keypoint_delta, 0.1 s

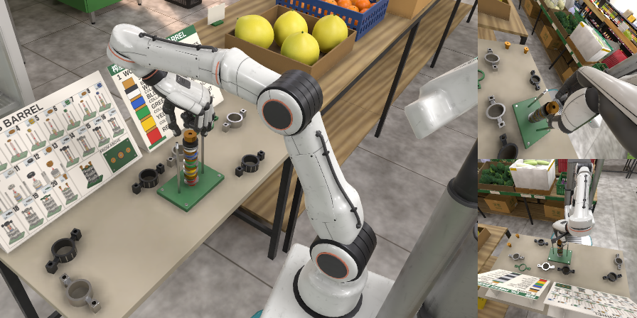R -89 740 925, 0 100 0, 100 0 5, 30, tips 21 31 176, 21 103 178, 9 62 105, -14 57 94, -30 55 84. Base. Camera 959, 4 67 74, 100 -6 0

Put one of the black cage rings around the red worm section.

R500486500504500495494500505t500500500i500499500m500501500r500500500l500500500 B500500500
